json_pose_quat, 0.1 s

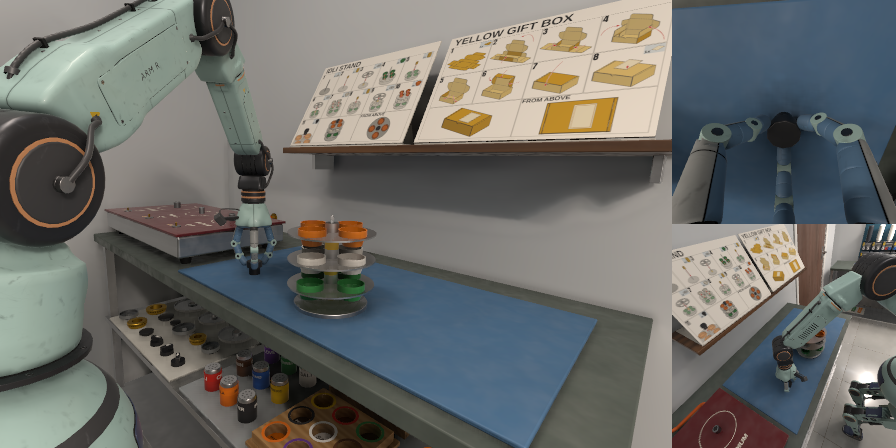R 435 308 42, 0 0 -100, 54 84 0, 36, tips 0 -26 147, 23 13 147, -23 13 147. Base. Camera -63 -448 291, 72 68 -17, 69 -72 2
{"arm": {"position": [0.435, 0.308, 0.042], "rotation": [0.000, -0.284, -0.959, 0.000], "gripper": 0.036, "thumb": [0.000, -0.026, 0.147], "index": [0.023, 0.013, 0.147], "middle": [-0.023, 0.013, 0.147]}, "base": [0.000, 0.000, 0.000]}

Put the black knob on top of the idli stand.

{"arm": {"position": [0.436, 0.308, 0.042], "gripper": 0.019, "thumb": [0.000, -0.017, 0.143], "index": [0.010, 0.006, 0.141], "middle": [-0.010, 0.006, 0.141]}}
